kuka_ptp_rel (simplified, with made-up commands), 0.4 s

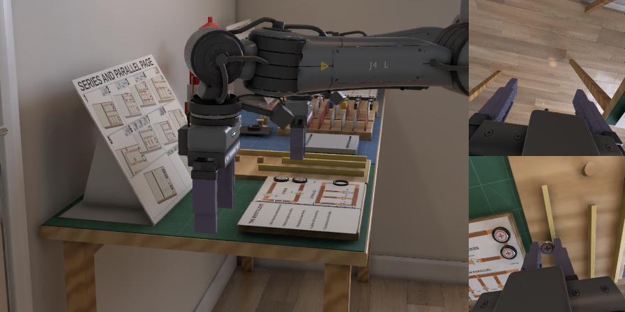R joints -5 0 1 90 -2 -84 1, 398 -253 62, 0 0 -100, -1 -100 0, 24. L joints 5 2 24 92 0 -97 -24, 429 419 146, 0 0 -100, 0 -100 0, 94. Torso joints 715. Base. Camera 214 1330 466, 20 -95 -25, -98 -20 0

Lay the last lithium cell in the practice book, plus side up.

R: PTP_REL {A1 -10.33, A2 2.62, A3 -11.41, A4 8.52, A5 4.88, A6 2.04, A7 6.87}
R: GRIP(21.9)
